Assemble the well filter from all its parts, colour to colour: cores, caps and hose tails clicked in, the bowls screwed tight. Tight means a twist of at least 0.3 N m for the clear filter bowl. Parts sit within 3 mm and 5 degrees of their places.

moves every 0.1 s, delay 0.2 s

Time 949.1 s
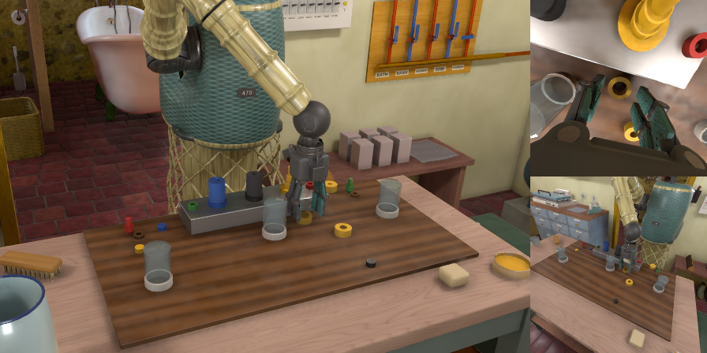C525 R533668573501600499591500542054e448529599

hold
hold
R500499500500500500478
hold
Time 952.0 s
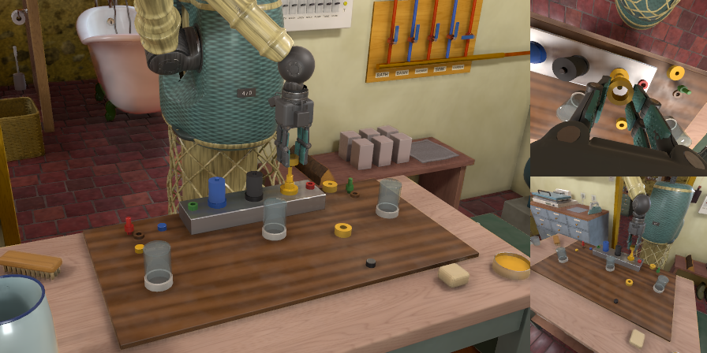C525 R524639591501600500591500541036e430509615

R500504500
R500505500
R500506501
R500506501
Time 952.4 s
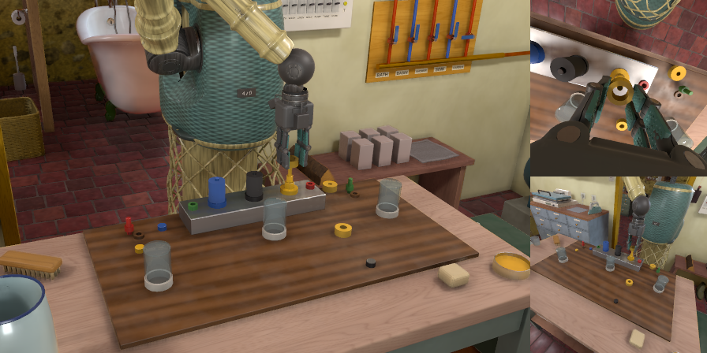C525 R524641591501600500591500541036e431509614

R500505500
R501505500
R501505500
R500506501
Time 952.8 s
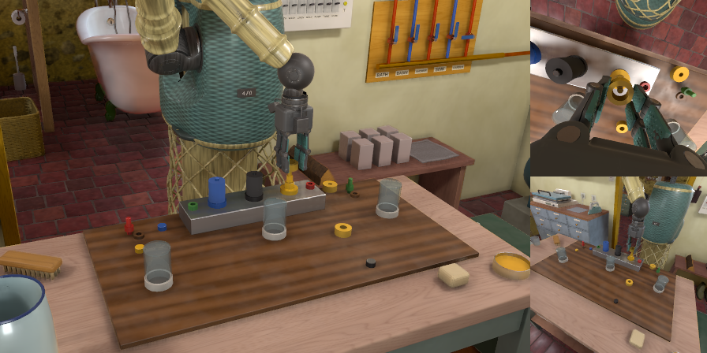C525 R524644591501600500591500542036e433510613

R500506501
R500505500
R500505500
R500505500
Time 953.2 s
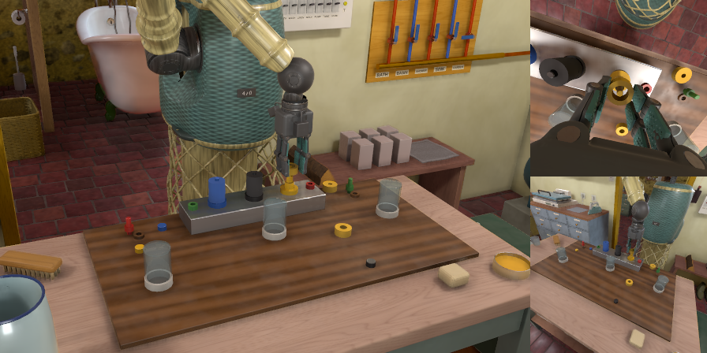C525 R524646591501600500591500542036e434511613

R500505500
R500505500e501503497
R500505501e501503497
R500505500e502502498
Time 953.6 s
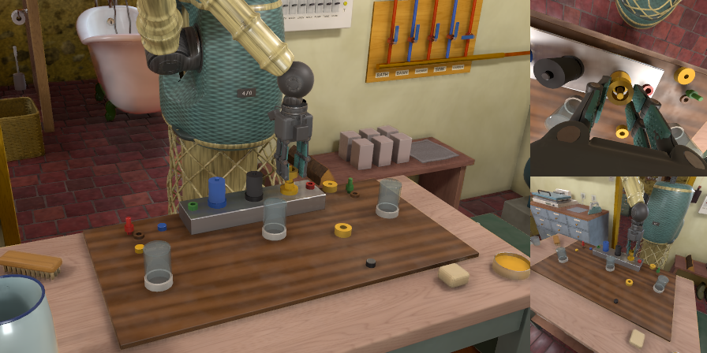C525 R524649591501600500591500542036e435512612

R501506500e503502498
R501506500e503503498
R500506500e503502498
R500505501e503502498
